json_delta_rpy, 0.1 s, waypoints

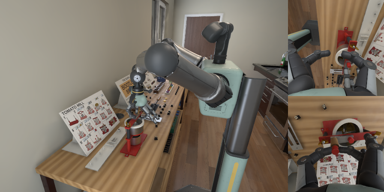R 494 93 245, -1 10 -100, 0 100 10, 12, tips 0 -17 128, 23 78 145, 0 12 130, -23 78 145. L 429 248 253, 0 0 -100, 100 0 0, 25, tips 0 22 129, 23 -103 129, 0 -21 131, -23 -102 129. Base. Camera 156 950 676, 30 -88 -36, -95 -33 1

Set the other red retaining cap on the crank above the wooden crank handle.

{"right": {"position": {"x": 0.7, "y": 0.0, "z": 0.9}, "grip": 0.00, "thumb": {"thumb_x": 0.0, "thumb_y": 1.5, "thumb_z": -1.0}, "index": {"index_x": 0.0, "index_y": -0.1, "index_z": 0.1}, "middle": {"middle_x": 0.0, "middle_y": -3.5, "middle_z": -1.5}, "ring": {"ring_x": 0.0, "ring_y": 0.5, "ring_z": -0.3}}, "left": {"position": {"x": 6.2, "y": 12.7, "z": 10.0}, "rotation": {"roll": 0.2, "pitch": -0.1, "yaw": 0.0}, "thumb": {"thumb_x": 0.0, "thumb_y": 0.7, "thumb_z": 0.8}, "index": {"index_x": 0.0, "index_y": 0.2, "index_z": 0.2}, "middle": {"middle_x": 0.0, "middle_y": 0.1, "middle_z": -0.4}, "ring": {"ring_x": 0.0, "ring_y": 0.5, "ring_z": 0.7}}, "base": {"forward": 0.2, "left": 0.2, "turn_left": 0.0}}
